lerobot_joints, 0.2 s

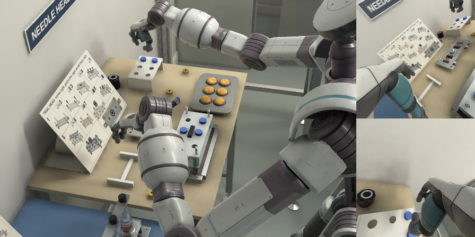R joints 62 32 -17 53 19 -65 23, 912 -577 137, 4 -3 -100, 87 -48 5, 21, tips 24 29 133, 26 87 135, 9 54 93. L joints 54 33 -50 114 33 -85 41, 656 52 164, 0 0 -100, -96 27 0, 119, tips 22 14 152, 30 -130 153, 6 -130 155. Torso joints 554. Base. Camera 41 1201 1349, 28 -72 -64, -94 -35 -3
{"right_j1.pos": 62.1, "right_j2.pos": 32.3, "right_j3.pos": -17.3, "right_j4.pos": 52.9, "right_j5.pos": 18.6, "right_j6.pos": -65.3, "right_j7.pos": 23.5, "right_grip.pos": 17, "right_thumb_x.pos": 23.8, "right_thumb_y.pos": 29.5, "right_thumb_z.pos": 133.0, "right_index_x.pos": 25.5, "right_index_y.pos": 86.8, "right_index_z.pos": 135.3, "right_middle_x.pos": 8.5, "right_middle_y.pos": 54.4, "right_middle_z.pos": 92.9, "left_j1.pos": 54.4, "left_j2.pos": 33.5, "left_j3.pos": -50.0, "left_j4.pos": 114.3, "left_j5.pos": 32.8, "left_j6.pos": -84.8, "left_j7.pos": 41.0, "left_grip.pos": 100, "left_thumb_x.pos": 22.0, "left_thumb_y.pos": 14.1, "left_thumb_z.pos": 151.8, "left_index_x.pos": 29.7, "left_index_y.pos": -130.1, "left_index_z.pos": 153.0, "left_middle_x.pos": 5.8, "left_middle_y.pos": -130.5, "left_middle_z.pos": 155.0, "t1.pos": 554.4, "forward.pos": 0.0, "left.pos": 0.0, "turn_left.pos": 0.0}

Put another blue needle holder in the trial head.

{"right_j1.pos": 61.7, "right_j2.pos": 31.7, "right_j3.pos": -17.4, "right_j4.pos": 51.6, "right_j5.pos": 16.5, "right_j6.pos": -64.4, "right_j7.pos": 26.3, "right_grip.pos": 17, "right_thumb_x.pos": 23.8, "right_thumb_y.pos": 29.7, "right_thumb_z.pos": 133.0, "right_index_x.pos": 25.6, "right_index_y.pos": 86.7, "right_index_z.pos": 135.4, "right_middle_x.pos": 8.5, "right_middle_y.pos": 54.5, "right_middle_z.pos": 92.4, "left_j1.pos": 54.4, "left_j2.pos": 33.5, "left_j3.pos": -50.0, "left_j4.pos": 114.3, "left_j5.pos": 32.8, "left_j6.pos": -84.8, "left_j7.pos": 41.0, "left_grip.pos": 100, "left_thumb_x.pos": 22.0, "left_thumb_y.pos": 14.2, "left_thumb_z.pos": 151.9, "left_index_x.pos": 30.1, "left_index_y.pos": -130.0, "left_index_z.pos": 154.0, "left_middle_x.pos": 5.9, "left_middle_y.pos": -131.2, "left_middle_z.pos": 154.9, "t1.pos": 554.3, "forward.pos": 0.0, "left.pos": -0.1, "turn_left.pos": 0.0}
